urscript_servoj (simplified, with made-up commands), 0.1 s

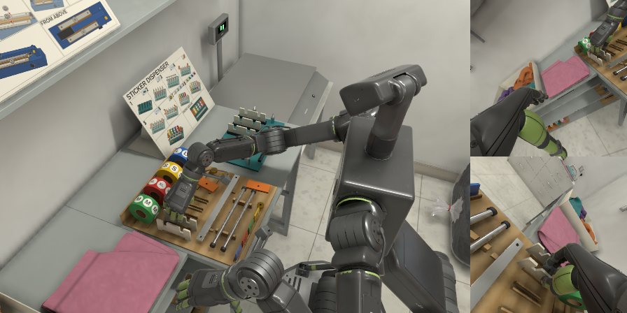R joints 63 -1 -55 69 58 -69 -35, 547 126 835, 25 -2 -97, 9 100 0, 3, tips 15 36 125, 24 54 125, 7 54 126, -10 40 66, -21 39 60. L joints 141 107 -100 125 -91 95 -161, 311 439 1019, -1 0 -100, -100 0 1, 96, tips 15 12 123, 21 -106 124, 4 -106 125, -13 -107 122, -28 -104 102. Torso joints 326. Base. Camera 147 783 1792, 23 -70 -68, -95 -31 0
right: servoj([1.0921, -0.0103, -0.9678, 1.2104, 1.0147, -1.2081, -0.6175])
right: rq_move(246)
right: set_thumb([0.015, 0.036, 0.125])
right: set_index([0.024, 0.054, 0.125])
right: set_middle([0.007, 0.054, 0.126])
right: set_ring([-0.010, 0.040, 0.066])
right: set_little([-0.021, 0.039, 0.060])
left: servoj([2.4525, 1.8598, -1.7383, 2.1883, -1.5870, 1.6663, -2.8079])
left: rq_move(0)
left: set_thumb([0.015, 0.012, 0.123])
left: set_index([0.021, -0.106, 0.124])
left: set_middle([0.004, -0.106, 0.125])
left: set_ring([-0.013, -0.107, 0.122])
left: set_little([-0.028, -0.104, 0.102])
set_torso([0.326])
set_base([0.000, 0.000, 0.0000])

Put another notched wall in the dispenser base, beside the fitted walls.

right: rq_move(255)
right: set_thumb([0.015, 0.039, 0.124])
right: set_index([0.023, 0.052, 0.125])
right: set_middle([0.006, 0.052, 0.125])
right: set_ring([-0.010, 0.041, 0.065])
